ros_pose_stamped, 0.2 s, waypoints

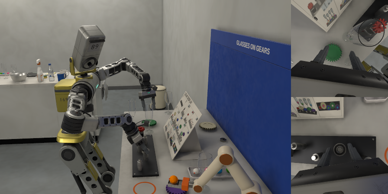R 394 -299 78, 48 13 -87, 27 -96 0, 52. L 432 136 144, 13 -23 -97, -87 -50 0, 67. Base. Camera 383 -1530 769, 1 95 -31, 100 -2 -2
right_pose: {position: {x: 0.3943, y: -0.2986, z: 0.0775}, orientation: {x: -0.957, y: -0.130, z: -0.257, w: 0.033}}
right_gripper: {position: 0.0520}
left_pose: {position: {x: 0.4320, y: 0.1356, z: 0.1444}, orientation: {x: 0.857, y: -0.498, z: 0.113, w: 0.067}}
left_gripper: {position: 0.0665}
base: {forward: 0.0000, left: 0.0000, turn_left: 0.000}

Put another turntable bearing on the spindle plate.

right_pose: {position: {x: 0.3906, y: -0.3000, z: 0.0910}, orientation: {x: -0.957, y: -0.132, z: -0.257, w: 0.037}}
left_pose: {position: {x: 0.4274, y: 0.1583, z: 0.1497}, orientation: {x: 0.858, y: -0.496, z: 0.113, w: 0.066}}
base: {forward: 0.0006, left: 0.0000, turn_left: 0.000}
